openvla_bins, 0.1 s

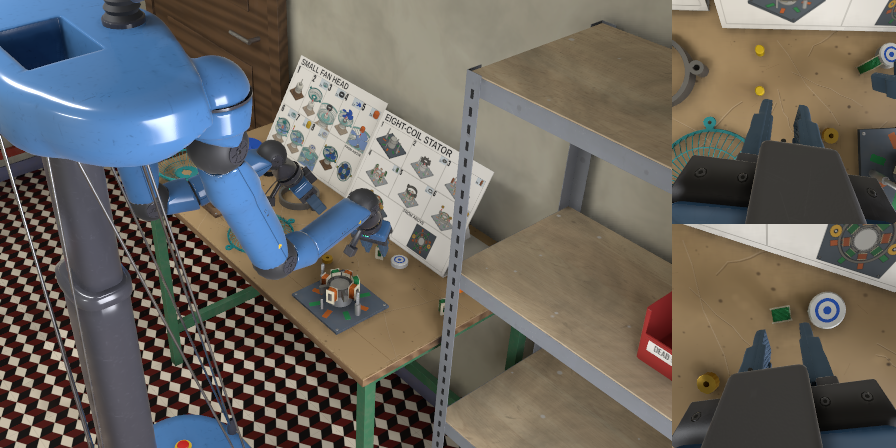R 106 62 2265, 19 49 85, 91 23 -34, 34. L -50 -51 2314, 49 54 68, 45 52 -73, 26. Base. Camera 1403, 0 -82 -57

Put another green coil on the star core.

129 131 132 128 128 128 93 128 128 128 128 128 128 71 128 128 128
